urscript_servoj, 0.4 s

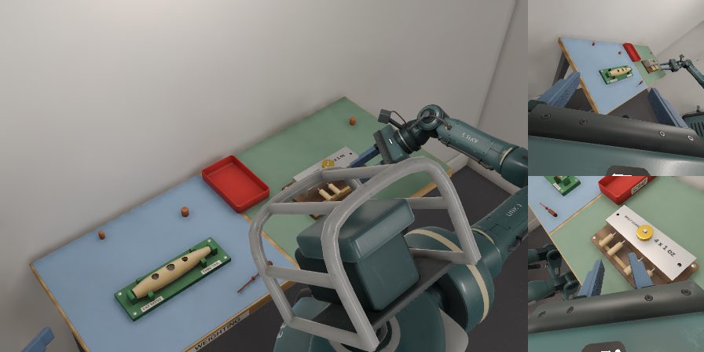R joints 68 93 -77 90 -40 63 -77, 432 -440 84, 40 65 -65, 85 -52 0, 41. L joints 10 54 40 109 -67 93 -6, 389 376 247, 54 -76 -38, -63 -65 41, 110. Torso joints 265. Base. Camera -238 386 1087, 56 -45 -70, -63 -78 0
servoj([1.1946, 1.6258, -1.3374, 1.5742, -0.7055, 1.1028, -1.3489]) # right
rq_move(161) # right
servoj([0.1675, 0.9447, 0.7054, 1.9058, -1.1779, 1.6224, -0.1081]) # left
rq_move(0) # left
set_torso([0.265])
set_base([0.000, 0.000, 0.0000])

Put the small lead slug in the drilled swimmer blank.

servoj([1.1521, 1.6175, -1.3397, 1.2312, -0.6074, 1.2708, -1.5369]) # right
set_base([0.000, 0.000, -0.0001])
